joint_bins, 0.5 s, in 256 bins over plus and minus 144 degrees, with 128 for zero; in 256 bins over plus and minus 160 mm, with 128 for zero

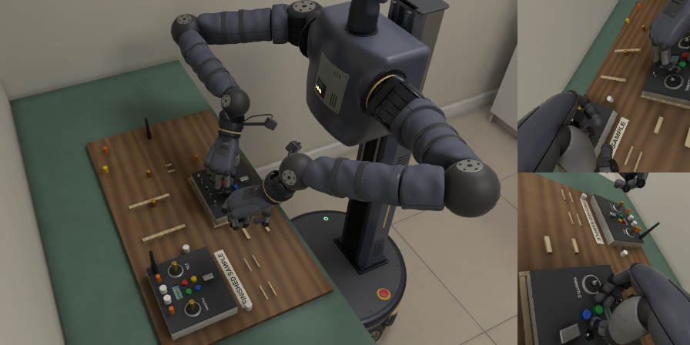R joints 84 31 -101 125 45 -60 62, 416 12 56, 1 0 -100, 71 71 1, 20, tips 15 28 124, 23 63 125, 6 64 126, -10 41 61, -22 40 55. L joints 131 66 -137 129 79 -40 29, 454 215 138, 0 0 -100, -81 59 0, 15, tips 17 -25 106, 17 -68 108, 6 -44 74, -10 -40 66, -21 -39 60. Torso joints 631. Base. Camera 764 894 1018, -32 -64 -69, -90 44 1

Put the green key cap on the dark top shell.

128 128 128 128 128 128 128 12 129 139 126 128 124 126 128 123 126 128 128 128 129 128 128 128 128 128 128 128 128 128 40 128 128 128 128 128 128 128 128 128 128 128 128 128 128 128 128 128 128 128
